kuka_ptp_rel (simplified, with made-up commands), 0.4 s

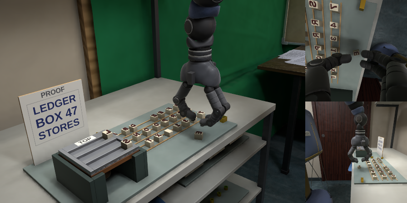R joints 134 38 -135 124 -59 19 -24, 639 -231 63, 0 0 -100, -98 -22 0, 22, tips 0 -23 159, 15 22 160, -15 21 160. Torso joints 555. Base. Camera 125 316 421, 74 -56 -37, -62 -79 -5

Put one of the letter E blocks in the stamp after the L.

PTP_REL {A1 -4.51, A2 2.66, A3 6.05, A4 -0.13, A5 -5.17, A6 -1.70, A7 7.74}
GRIP(16.8)
SET_thumb({thumb_x 0.0, thumb_y 0.5, thumb_z 0.0})
SET_index({index_x 0.0, index_y -0.3, index_z 0.0})
SET_middle({middle_x 0.0, middle_y -0.3, middle_z -0.1})
SET_torso({t1 1.4})
